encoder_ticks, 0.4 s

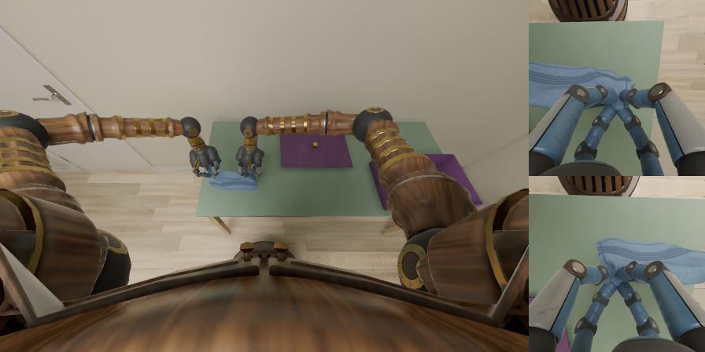R joints 18 70 -106 94 79 -75 33, 541 76 987, -18 7 -98, 69 72 -8, 11, tips 0 -17 176, 14 -2 174, -1 14 174, -13 0 174. L joints 54 84 -122 108 85 -64 9, 540 273 986, -18 -7 -98, -70 71 8, 13, tips 0 19 176, 15 2 174, -1 -14 174, -11 0 172. Torso joints 561. Base. Head 0 62. Camera 103 3 1786, 46 0 -89, 0 -100 0
2256,2846,845,3122,2951,1198,2425,11,0,-17,176,14,-2,174,-1,14,174,-13,0,174,2664,3007,660,3272,3019,1320,2145,13,0,19,176,15,2,174,-1,-14,174,-11,0,172,561,0,0,2048,2048,2754

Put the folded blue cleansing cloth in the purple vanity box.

2336,2883,846,3205,2985,1172,2418,0,0,-4,168,-4,0,163,0,-4,163,5,0,163,2622,3023,703,3314,3043,1286,2217,0,0,5,168,-3,0,163,0,4,162,4,0,162,561,0,0,2048,2049,2754
